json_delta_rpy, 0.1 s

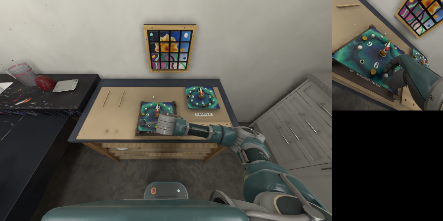R 446 13 870, 0 0 -100, 100 0 0, 14, tips 15 33 124, 23 60 125, 6 63 125, -10 42 57, -22 41 51. Base. Head 0 54. Camera 126 -3 1455, 59 0 -81, 0 -100 0

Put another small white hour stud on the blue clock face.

{"arm": {"position": {"x": 0.1, "y": 0.1, "z": 4.0}, "grip": 0.34, "thumb": {"thumb_x": 1.0, "thumb_y": -1.2, "thumb_z": -0.1}, "ring": {"ring_x": 0.1, "ring_y": 0.3, "ring_z": 2.8}, "little": {"little_x": 1.0, "little_y": -1.7, "little_z": 3.7}}}
